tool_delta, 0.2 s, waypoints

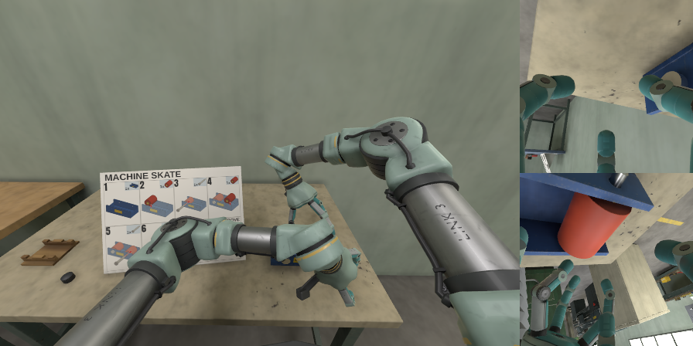R 180 401 384, 50 76 -41, 84 -54 2, 110, tips 0 -80 147, 47 28 147, -47 27 147. L 214 450 266, 51 82 25, -77 30 57, 64, tips 0 41 147, 34 -20 147, -35 -20 147. Base. Camera 515, 0 48 88, 100 0 0

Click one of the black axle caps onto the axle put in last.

R499500498500500500508t500504500i507504499m493504499 L500499498500500500501t500500500i500500500m500500500 B500500500
